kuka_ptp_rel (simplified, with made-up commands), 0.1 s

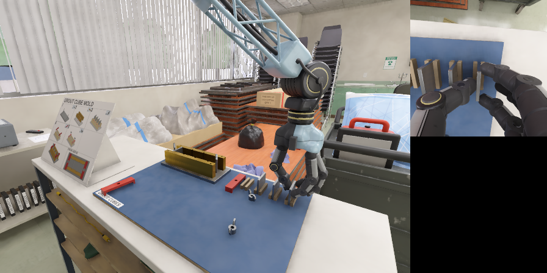R joints -5 58 -29 78 29 51 49, 842 -170 923, 0 -3 -100, 19 -98 2, 29, tips 0 -14 176, 30 11 179, 0 38 178, -30 11 178. Torso joints 580. Camera 338 -356 1220, 65 70 -31, 73 -68 -2

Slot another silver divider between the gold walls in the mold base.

GRIP(13.8)
